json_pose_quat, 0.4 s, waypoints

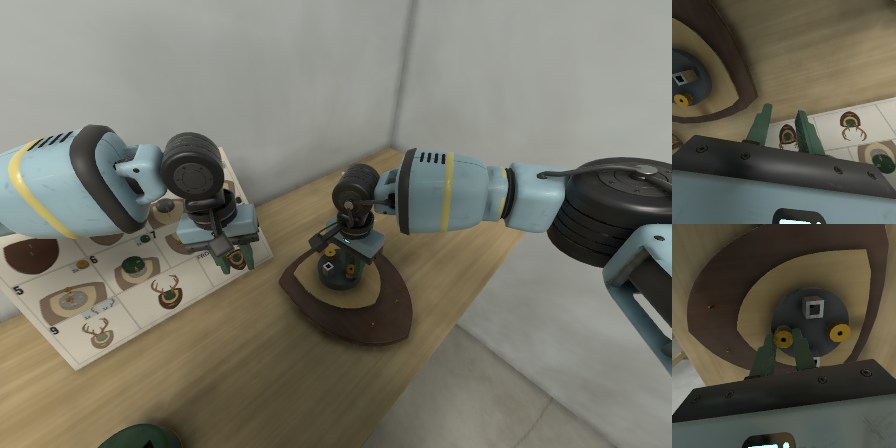R 511 -36 931, -1 0 -100, 65 76 -1, 24. L 463 187 1003, 0 0 -100, -24 97 -1, 34. Base. Head 0 42. Camera 174 0 1367, 74 0 -67, 0 -100 0
{"right": {"position": [0.511, -0.036, 0.931], "rotation": [0.004, -0.345, -0.939, 0.003], "gripper": 0.024}, "left": {"position": [0.463, 0.187, 1.003], "rotation": [0.002, -0.120, 0.993, -0.003], "gripper": 0.034}, "base": [0.000, 0.000, 0.000], "head": [-0.001, 0.733]}

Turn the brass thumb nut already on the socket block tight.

{"right": {"position": [0.509, -0.038, 0.931], "rotation": [0.001, -0.736, -0.677, 0.001], "gripper": 0.019}, "left": {"position": [0.463, 0.186, 1.004], "rotation": [0.000, -0.116, 0.993, 0.001]}}
